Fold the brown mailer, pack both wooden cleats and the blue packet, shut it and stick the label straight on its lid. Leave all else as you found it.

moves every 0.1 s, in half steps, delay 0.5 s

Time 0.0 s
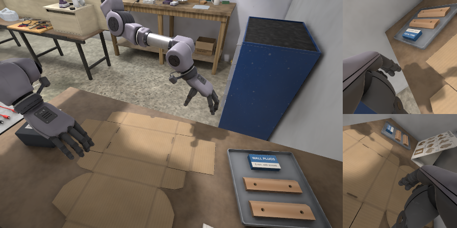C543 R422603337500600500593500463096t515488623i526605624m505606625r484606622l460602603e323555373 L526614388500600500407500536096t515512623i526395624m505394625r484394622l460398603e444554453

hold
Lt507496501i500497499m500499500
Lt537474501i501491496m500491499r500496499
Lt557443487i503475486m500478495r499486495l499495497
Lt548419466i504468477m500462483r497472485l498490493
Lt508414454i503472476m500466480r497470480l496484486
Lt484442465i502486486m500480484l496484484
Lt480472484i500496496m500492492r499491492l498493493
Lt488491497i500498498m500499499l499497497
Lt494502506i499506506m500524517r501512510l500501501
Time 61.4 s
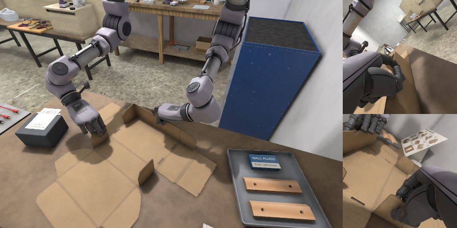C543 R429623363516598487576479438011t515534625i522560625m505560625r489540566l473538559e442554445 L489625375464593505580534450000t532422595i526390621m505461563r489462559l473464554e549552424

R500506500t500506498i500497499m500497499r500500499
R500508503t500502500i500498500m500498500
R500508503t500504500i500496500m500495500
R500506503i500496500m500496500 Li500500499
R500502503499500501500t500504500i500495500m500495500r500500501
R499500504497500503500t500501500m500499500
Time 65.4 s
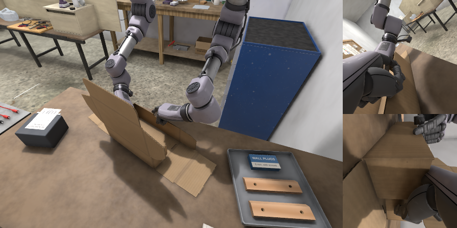C543 R443629378461561431575479438000t512542623i521553625m505555625r488543556l472540551e466547480 L489625375464593506579534449000t532422595i526390621m505460563r489462559l473464554e549552424

L572494477500500497500m500499495
L590500467500500494500i500499500m500499493
L585502460501500493500
L583506452503500489500m500499498
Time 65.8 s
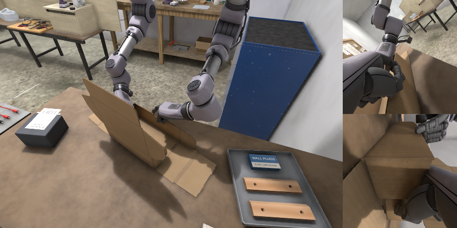C543 R443629378461561431575479438000t512542623i521553625m505555625r488543556l472540551e466547480 L490623376464593506580534450000t532422595i526391622m505462569r489462559l473464554e549551426

L577510443501498487500
L572512442503498486500
L571514441501498484500
L567520436502496483500
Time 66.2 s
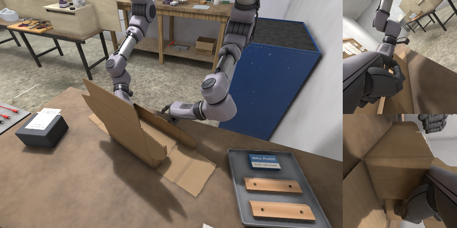C543 R443629378460561431575479438000t512542623i521553625m505555625r488543556l472540551e466547480 L502621373466594506581532451000t532422595i526390621m505461566r489462559l473464554e562551424

L558526439502496483500
L527518440
L493508444
L468504453
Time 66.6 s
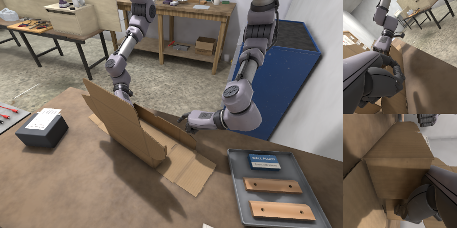C543 R443629378460561431575479438000t512542623i521553625m505555625r488543556l472540551e466547480 L519623362474596507584526452000t532422595i526390621m505460564r489462559l473464554e576550412

L457504461
L447502471499498499500
L440502484
L441502501
